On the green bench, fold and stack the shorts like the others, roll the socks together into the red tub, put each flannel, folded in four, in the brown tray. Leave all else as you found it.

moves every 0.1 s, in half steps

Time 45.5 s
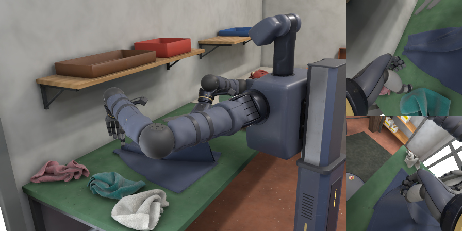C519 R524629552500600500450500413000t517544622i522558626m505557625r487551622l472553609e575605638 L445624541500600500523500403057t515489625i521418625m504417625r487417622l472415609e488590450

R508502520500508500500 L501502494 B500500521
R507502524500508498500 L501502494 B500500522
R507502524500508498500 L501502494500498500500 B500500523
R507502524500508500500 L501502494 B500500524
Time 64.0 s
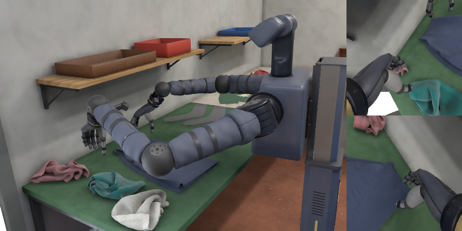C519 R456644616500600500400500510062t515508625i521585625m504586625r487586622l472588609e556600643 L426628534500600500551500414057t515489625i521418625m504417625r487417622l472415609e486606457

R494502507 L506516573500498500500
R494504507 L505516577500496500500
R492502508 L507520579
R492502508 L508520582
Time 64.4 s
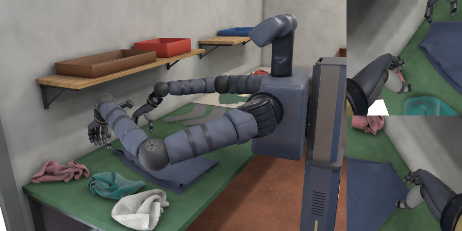C519 R455644617500600500400500510062t515508625i521585625m504586625r487586622l472588609e555600643 L427631551500600500553499415057t515489625i521418625m504417625r488417622l472415609e483608469

R492502510500498500500 L506522581
R492504510500494500500 L508522582
R489506512500492502500 L508522584
R487508513500492502500 L510524584502504500500i500499500
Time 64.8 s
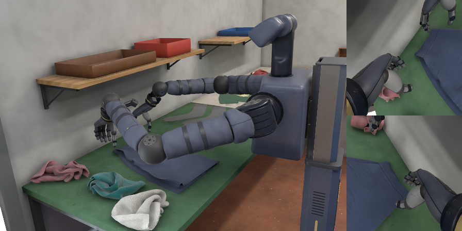C519 R453644620500600500400500506062t515508625i521585625m504586625r487586622l472588609e554600642 L428635569500600500553499415057t515489625i521418625m504417625r488417622l472415609e481609483

R484510515500492500500 L510526582e498494565
R482512515500492500500 L509526578500504502500
R482512515500492500500 L507526571500504502500
R484514515500492500500 L506528567500504500500
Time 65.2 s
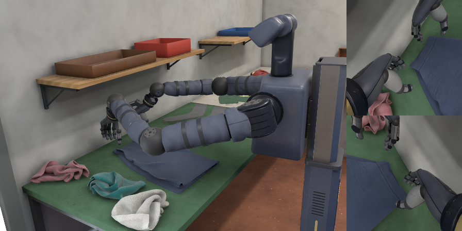C519 R449646623500600500400500500062t515508625i521585625m504586625r487586622l472588609e552601639 L430641585500600500550499413057t515489625i521417625m504417625r488417622l472415609e481609497

R485516511500492500500 L503528560502504500500
R485516511500494502500 L500530553
R486518509500496502500 L500532547500502502500
R488520510500498500500 L498534545
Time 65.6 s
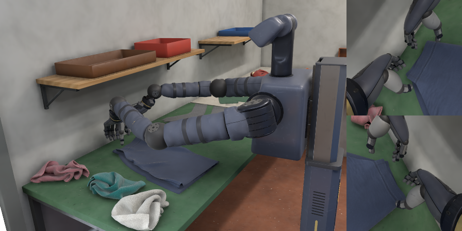C519 R446649625500600499400500495062t515508625i521585625m504586625r487586622l472588609e550603636 L430647597500600500548500412057t515489625i521417625m504417625r487417622l472415609e484610510

R488524510 L495538540
R488526508 L495538534
R493520505 L498526520
hold
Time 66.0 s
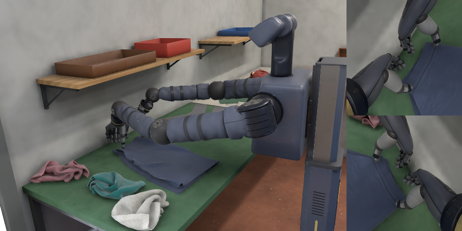C519 R444654627500600499400500495062t515508625i521585625m504586625r487586622l472588609e547605632 L429654604500600499548499412057t515489625i521417625m504417625r488417622l472415609e487610519

hold
hold
R500510498 L500510500
R502518498 L500518498
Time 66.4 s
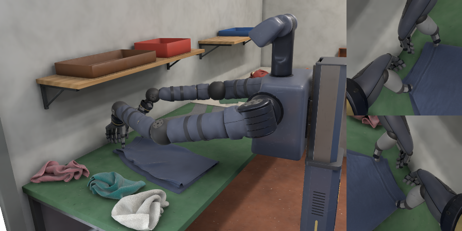C519 R444654627500600500400500495062t515508625i521585625m504586625r487586622l472588609e547605632 L429654604500600500548500412057t515489625i521417625m504417625r488417622l472415609e487610519

R503522497 L502524498
R502518498 L503520497
R502512498 L502512498
hold
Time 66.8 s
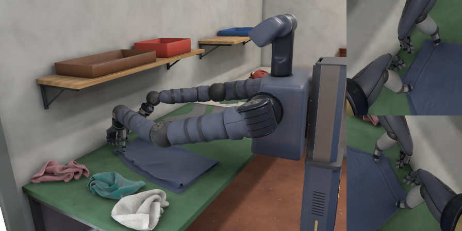C519 R444658626500600500400500495062t515508625i521585625m504586625r487586622l472588609e548607632 L430658604500600500548500412057t515489625i521417625m504417625r488417622l472415609e487612518

L500504500
hold
R500504500t500500499
R500508500 L500506500
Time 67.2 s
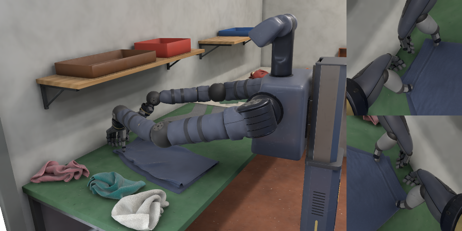C519 R444658626500600500400500495062t515508625i521585625m504586625r487586622l472588609e548607632 L430658604500600500548500412057t515489625i521417625m504417625r488417622l472415609e488612518

R500512498t500499499 L500508500
R500512498 L500510500
R500512500t500499500 L502510500
R500512502 L502512500
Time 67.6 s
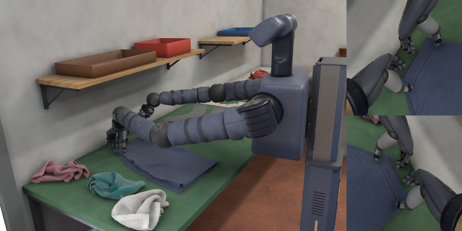C519 R444660626500600500400500495062t515508624i521585625m504586625r487586622l472588609e548608632 L430659604500600500548500412057t515489625i521417625m504417625r487417622l472415609e488613519

R500510500 L500512500
Rt500499501 L500512502
R500512502 L498512502
L498512500t501501500
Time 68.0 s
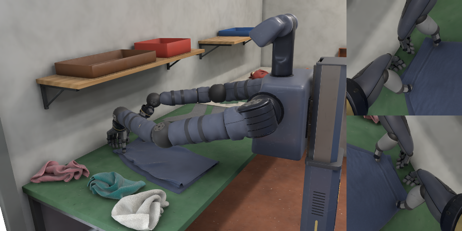C519 R445660626500600500400500495061t514509624i521585625m504586625r487586622l472588609e548608631 L430660604500600499548500412057t514489624i521417625m504417625r488417622l472415609e488613519

hold
hold
Rt501502500i500497500m500497500r500497500l500497500 L498514500t501500500r500503500l500503500
R502510502t501507500i500496500m500498500r500494500l500494500 L498514498t501493500i499504500m500502500r500506500l500506500
R503510503t500502500i500497500m500497500r500497500l500497500 L501514496t501497500i500503500m500503500r500503500l500503500
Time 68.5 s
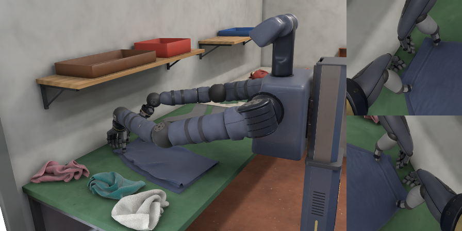C519 R445660626500600500400500495058t515510624i521583625m504584625r487583622l472585609e548608631 L430660604500600499548500412056t514488624i521417625m504417625r488419622l472418609e488613519

R503512503t501506500i500497500m500498500r500494500l500495500 L501514496t501491500i500504500r500504500l500503500
R504512501t501519498i500490499m500494499r500495500l500496500 L501514496t502478497i500511499m500506499r500503500l500503500
Rt500504500i500495500m500495500r500496500 L499514496t501499500i500502500m500502500r500504500
R502512502t501504500m500498500r500496500l500496500 L499514496t502484497i500509499m500506499r500505500l500505500
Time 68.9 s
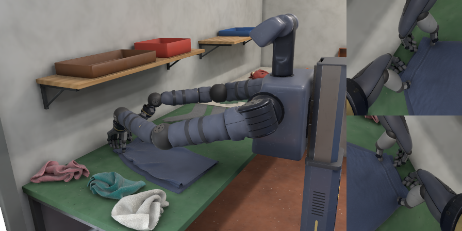C519 R446660626500600500400500495042t515519624i521575625m504578625r487577622l472579609e549608633 L431660603500600499548500412039t514478623i521425625m504422625r488424622l472422609e488614517

R502512502t502519496i500490498m500493499r500494500l500494500 L499514496t504471491i499517496m500511498r500506500l501506500
R504512501t504535489i500481496m500489498 L499514494t505460485i499523494m500514497
R506512501t505542483i499476494m500486497r500496500l500496500 L501514496t505464484i499520494m500513497r500505500l500505500
R503510503t504532485i499481494m500487497r500494500l500494500 L500510498t502482492i500513496m500510498r500507500l500507500
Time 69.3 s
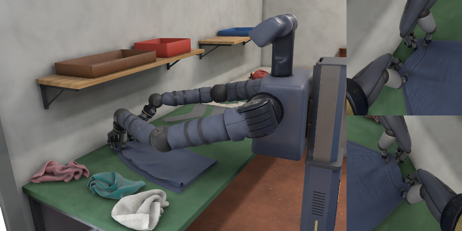C519 R447661626500600500400500495000t518549615i520560622m504566623r487571622l472573609e550609635 L431661602500600500548500412002t517454617i520438623m504436622r488430622l472429609e487615515

R503506503t501513494i500488496m500490498r500492500l500492500 L501508496t502489496i500512497m500506500r500508500l500508500
R506506501t500504500i500490498m500495500r500492500l500492500 L501510494t501493498i500511498r500507500l500507500
R506508501t500501501i500490498m500498501r500493500l500493500 L501512494t500495499i500510498r500506500l500505500
R506510501m500499501r500495500l501495500 L502514492i500511498m500504500r500505500l500504500
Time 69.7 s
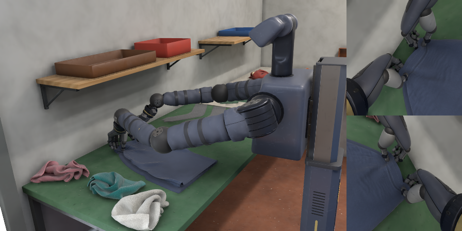C519 R448660626499600500400499495000t518550616i521561624m504560623r487562622l472564609e551609636 L432661601499600500548501412001t517454619i521438624m504438624r487438622l472437609e487616514

R506514501t500501501r500495500l501496500 L502516492l500503500
R506514501t500504500i500488497m500497500l500497500 L502516492t501490496i500513496m501505498r500503499
R506514501t501512494i499483494m500495498 L502516492t502481490i499518493m501508497r500503499l500502500
R506514501t502517491i499479492m500493498r500498499l500498500 L502514492t502477487i499520492m501510496r500503499
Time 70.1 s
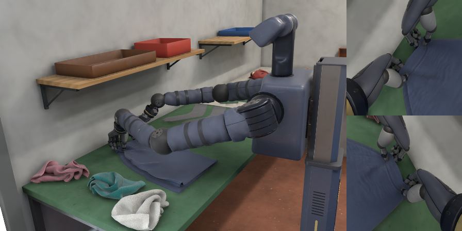C519 R449660626499600500400499495000t517551617i521561625m504558623r487559622l472560609e553610637 L432660600499600501548501412000t517454619i520439625m504440624r487441622l472440609e487616512

R508516502t502520488i499477490m500492497r500497499l500498500 L502514492t503474485i499522491m500510496
R507516504t503521487i499476490 L500516490t503474484i500523490m500510496r500503500l500502500
R507516504m501493497r500497500l500498500 L500516490t503473484i499524490m500510496
R508516500t502520488i495477491m501494498r500497500l500498500 L502516492i496525490m501511496r500503500l500502500
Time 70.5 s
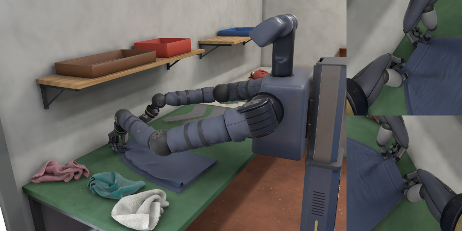C519 R450661626499600499400499495000t518554616i530555623m504555622r487556622l472558609e554610638 L433660599499600501548501412000t519452619i531442624m503441624r487443622l472442609e486617511

Rt503520488i490483493m501493498r500497500l500497500 Lt502474484i489521492r500503500l500502500
R503514503i492481492m500492497r500497500 Lt502474484i490522491m501512496r500503499
Rt505520488i497477490m501490496r500497500l500498500 Lt504475484i494525489m501513495r500504499l500502500
Rt506520487i498475489l500498500 Lt504475484i493526488l501502500
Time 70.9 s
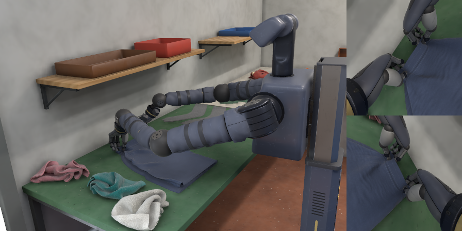C519 R451660626499600499400499495000t514556616i521558625m502557624r487554622l472555609e554610639 L433660599499600501548501412000t517448618i528441626m504441625r487446622l472444609e486617510

Li491524489m501514494r501503500l501503500
R499516506m502488495r501497499 Lt504476485i493526489
Rt506521486i497474488l501499500 Li495527488
Li497528487m502514493r500502499
Rr500497499 Lt506475484i497529487m502515493r500503499l500501500
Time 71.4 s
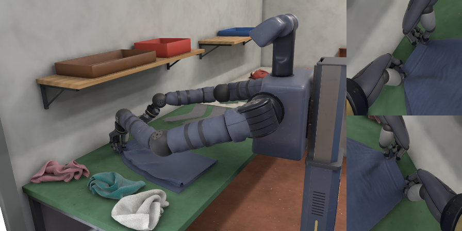C519 R451660626499600499400499495000t514555617i523558625m503556625r488554622l473553609e554610639 L434660599499600501547501412000t515447618i523439626m502442626r488447622l473447609e486617510

R501508504l500499500 L495510493
R503494503 L495496493
R504480501m502488494 L498482491t506475483i497530486l500501500
R506468499 L502470490m503516492r500502500
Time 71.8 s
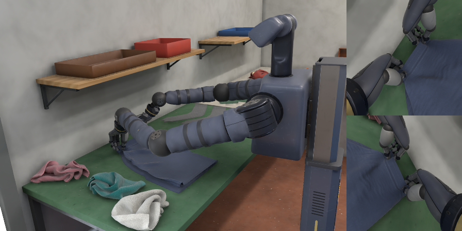C519 R451658626500600499400500495000t515555617i523558626m503556625r487553622l472553609e554609640 L433659599500600500548500412000t514446618i522439627m502442626r488449622l473448609e486616509

R509462498 L507462489
R511458496 L507458489
R514458493 L509458488
R519458490 L512458484
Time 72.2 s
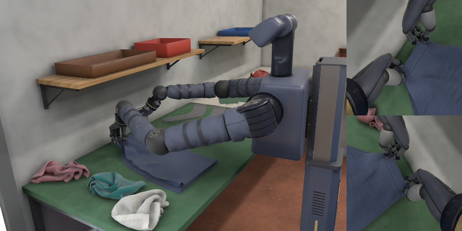C519 R453650624500600500400500495000t515555617i523558626m503557625r487552622l472552609e556606642 L436650597500600500548500412000t514447618i522439627m502442626r487449622l473448609e484614506

R523454487 L517456479
R526452483 L524454477
R531456482 L526454475
R531460480e516472520 L526458475
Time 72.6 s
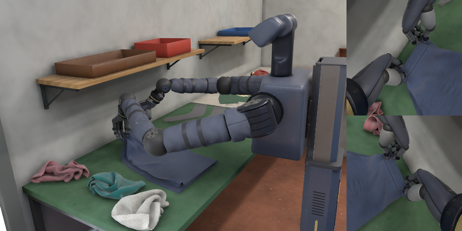C519 R458640620500600500400500495000t515555617i523558626m503557625r487552622l472552609e559602646 L441640593500600500548500412000t514447618i522439627m502442626r487449622l473448609e482612501

R531464480e513472517 L526464475
R531468478e513476515 L527468473
R531468478 L529470472
R533472479 L529472472e494486470
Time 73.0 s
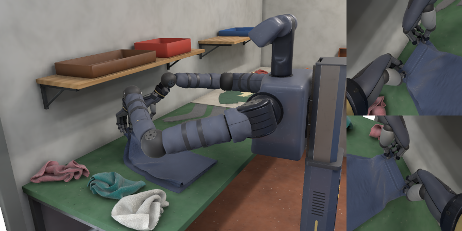C519 R465633615500600500400500495000t515555617i523558626m503557625r487552622l472552609e562598650 L447633589499600500548500412000t514447618i522439627m502442626r487449622l473448609e481611495

R531476480 L527476473e494482470
R531480480 L526480475
R529482480 L526482475
R529484482 L526484475
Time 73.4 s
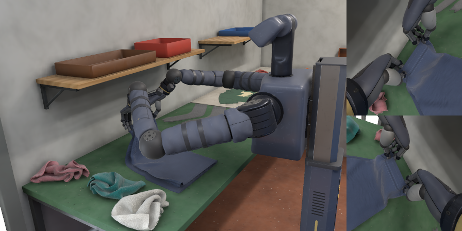C519 R471628611500600500400500495000t515555617i523558626m503557625r487552622l472552609e564596652 L453628584500600500548500412000t514447618i522439627m502442626r487449622l473448609e481609489

R521490486 L519490480
R512496494 L507496487
L499500494
hold
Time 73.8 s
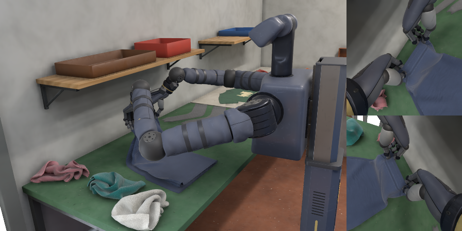C519 R474627609500600500400500495000t515555617i523558626m503557625r487552622l472552609e565596653 L456627582500600500548500412000t514447618i522439627m502442626r487449622l473448609e481609487

hold
hold
hold
hold
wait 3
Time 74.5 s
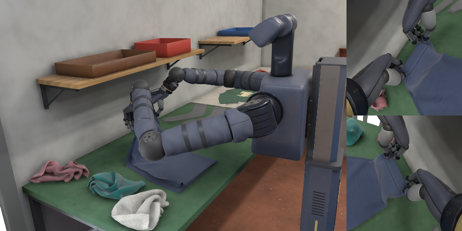C519 R474627609500600500400500495000t515555617i523558626m503557625r487552622l472552609e565596653 L456627582500600500547500412000t514447618i522439627m502442626r487449622l473448609e481609487

R512498492 L508498490
R520496484 L520496484
R525494479 L527494481
R526494477 L527492481
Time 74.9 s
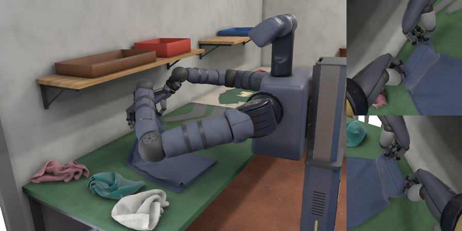C519 R478626605500600500400500495000t515555617i523558626m503557625r487552622l472552609e566595653 L460626579500600500548500412000t514447618i522439627m502442626r487449622l473448609e481609484

R524496477 L527494481
R521496480 L526496483
R515498487 L516498491
hold
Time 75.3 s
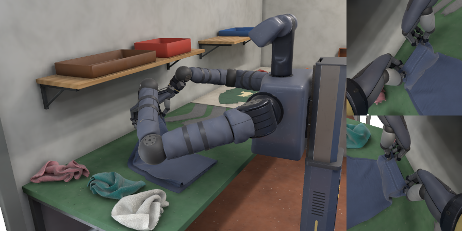C519 R482625602500600500400500495000t515555617i523558626m503557625r487552622l472552609e567595654 L465625576500600500548500412000t514447618i522439627m502442626r487450622l473448609e481609481

L500500500
hold
hold
B497500500
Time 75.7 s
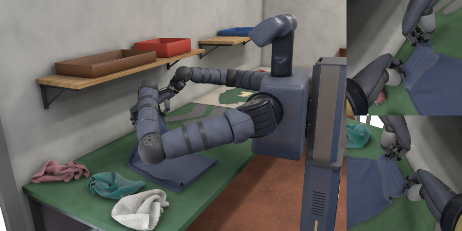C519 R481625602500600500400500495000t515555617i523558626m503557625r487552622l472552609e567595654 L464625576500600500548500412000t514447618i522439627m502442626r487450622l473448609e481609481

B488500500
B474500500
B460500500
B449500500
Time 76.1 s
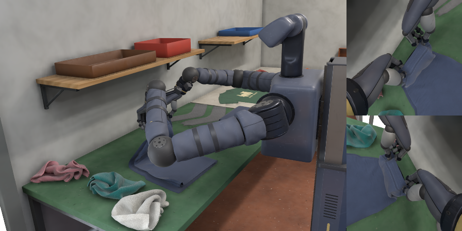C519 R492625596500600499400500495000t515555617i523558626m503557625r487552622l472552609e576595649 L475625570500600499548499412000t514447618i522439627m502442626r487450622l473448609e490609476

B443500500
B440500500
B441500500
B446500500
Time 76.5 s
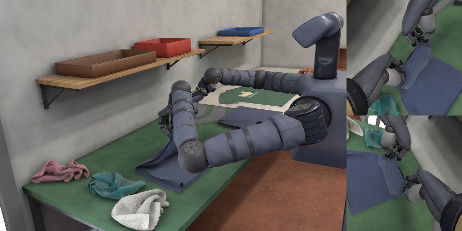C519 R515625584500600500400500495000t515555617i523558626m503557625r487552622l472552609e597595637 L498625558500600500548500412000t514447618i522439627m502442626r487450622l473448609e512609465

B456500500
B468500500
L495506503 B482500500
L495508503500500498500
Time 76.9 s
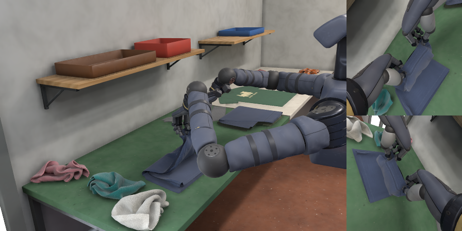C519 R526624578499600500400499495000t515555617i523558626m503557625r487552622l472552609e610595630 L509624552499600500548500412000t514447618i522439627m502442626r487450622l473448609e525609457

L495506503
hold
hold
hold
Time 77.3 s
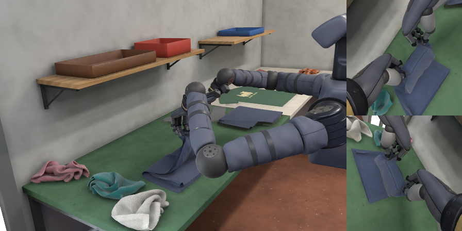C519 R525625578500600500400500495000t515555617i523558626m503557625r487552622l472552609e610595630 L508625552500600500548500412000t514447618i522439627m502442626r487450622l473448609e525609457

hold
hold
hold
hold
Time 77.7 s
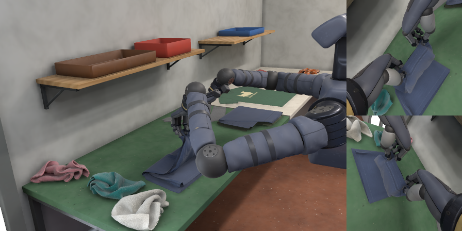C519 R525625578500600500400500495000t515555617i523558626m503557625r487552622l472552609e610595630 L508625553500600500548500412000t514447618i522439627m502442626r487450622l473448609e525609457

hold
hold
hold
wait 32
R507512495503500503500 L507512495503500503500
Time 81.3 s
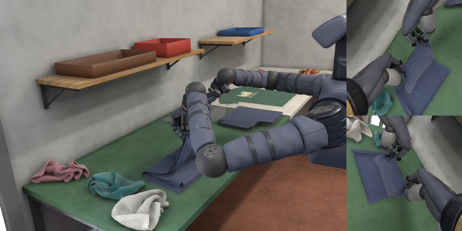C519 R525625578500600500400500495000t515555617i523558626m503557625r487552622l472552609e610595630 L508625553500600500548500412000t514447618i522439627m502442626r487450622l473448609e525609457

R515522489505500507500 L516522491505500507500
R520530486506500510500 L521530486506500510500
R521532486506500510500 L521532486506500510500
R521536488508500512500 L521536488508500512500
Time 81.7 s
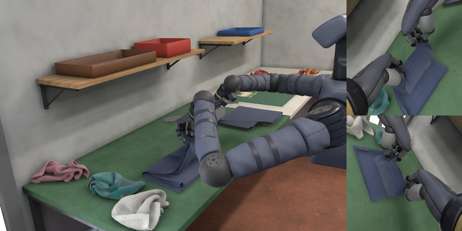C519 R529631575493600504400493495000t515555617i523558626m503557625r487552622l472552609e612598631 L512631550493600505548508412000t514447618i522439627m502442626r487450622l473448609e526614452

R521540486510500512500 L519540488508500512500
R521544486510502512500 L521544486508500512500
R520546486510502512500 L520546486510500512500
R519546488510500512500 L520546486510500512500
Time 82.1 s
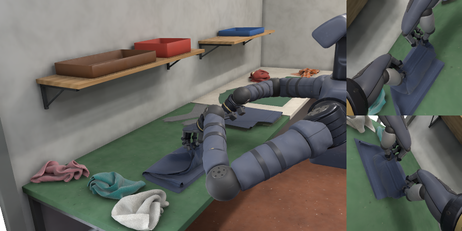C519 R532640573483598511401484495000t515555617i523558626m503557625r487551622l472552609e615604632 L516640548483598511546518413000t514447618i522439627m502442626r487450622l473448609e530620444

R517544489510500512500 L517544487510500512500
R514542491508500512500 L516542491508500512500
R512540490506500512500e506516499 L514540493508500512500
R510538492506500512500e506516499 L512536494506500512500
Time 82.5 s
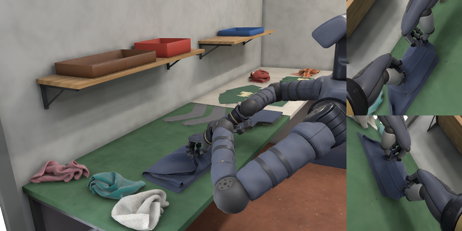C519 R535648571475595517403475494000t515555617i523558626m503557625r487551622l472552609e617610632 L519648546474595517544527415000t514447618i522439627m502442626r487450622l473448609e535626438

R510534494506500510500 L508532494506500510500
L505520497
R502508498
L500502500
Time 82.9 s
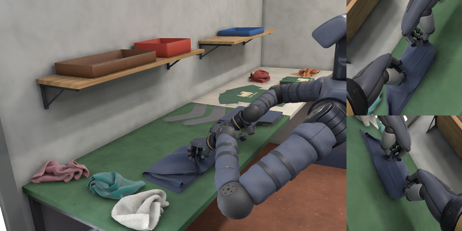C519 R536651570472594519404472493000t515555617i523558626m503557625r487551622l472552609e618613632 L519651545472594519543530415000t514447618i522439627m502442626r487450622l473448609e537628436

hold
hold
R505504495 L507504495
R512506492 L514508491
R517508489 L517510487
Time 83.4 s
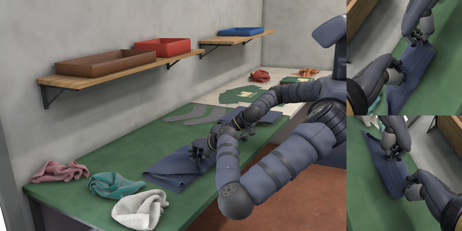C519 R537652570471594518404472493000t515555617i523558626m503557625r487551622l472552609e618614631 L521652545472594519543530415000t514447618i522439627m502442626r487450622l473448609e537628435

R519508490 L517508487
R517508489 L515508489
R514508491 L514508491
R510506494 L510506494
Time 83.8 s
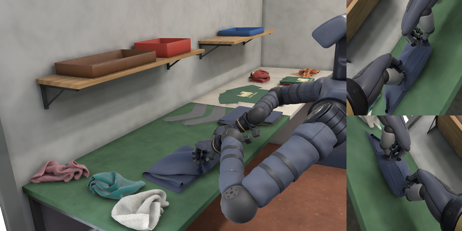C519 R540653568471594519404472493000t515556617i523558626m503557625r487551622l472552609e618616631 L524653542471594519543530415000t514447618i522439627m502442626r487450622l473448609e539629433

L505504497
hold
R500502500
Rt505521487 Lt506475483m502515492
Rt504510494i497483492m501494496r500504501l499505501 L498502500t504486492i498521491m502509495r500495500l499495501
